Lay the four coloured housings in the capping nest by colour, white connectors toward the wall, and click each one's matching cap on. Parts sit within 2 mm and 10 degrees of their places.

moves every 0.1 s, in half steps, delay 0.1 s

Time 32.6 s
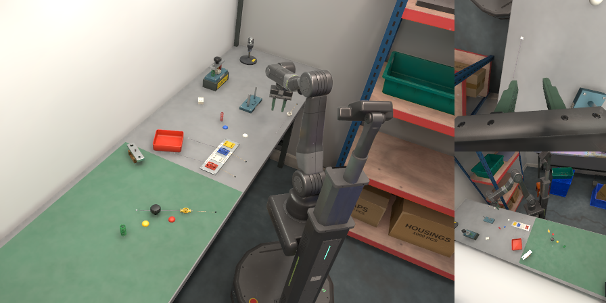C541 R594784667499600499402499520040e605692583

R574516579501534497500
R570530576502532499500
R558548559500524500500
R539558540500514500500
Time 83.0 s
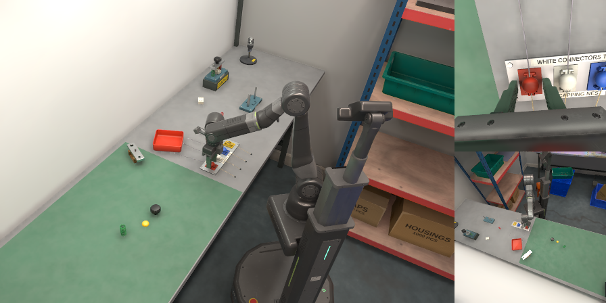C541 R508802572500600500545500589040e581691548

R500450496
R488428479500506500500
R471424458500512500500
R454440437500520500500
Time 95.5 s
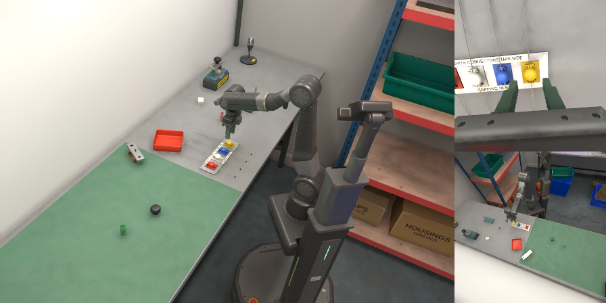C541 R529788612500600500546500589050e591689559

R503448501
R502466499
R502482499
hold
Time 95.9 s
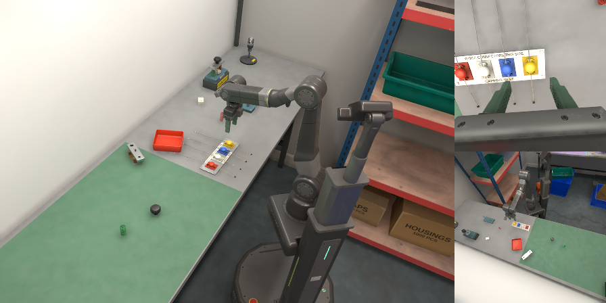C541 R529779612500600500546500589063e595687556

hold
hold
hold
hold
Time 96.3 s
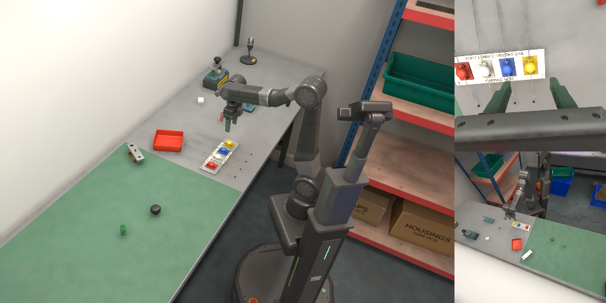C541 R529778612500600500546500589063e595687556

hold
hold
hold
hold
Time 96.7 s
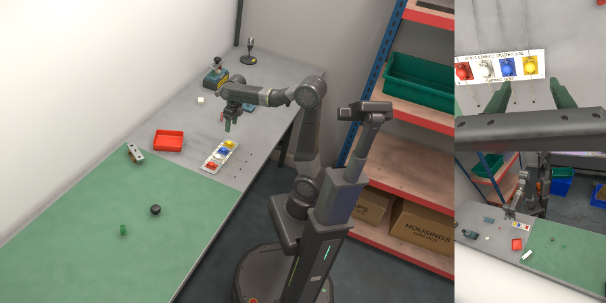C541 R529779612500600500546500589063e595687556

done
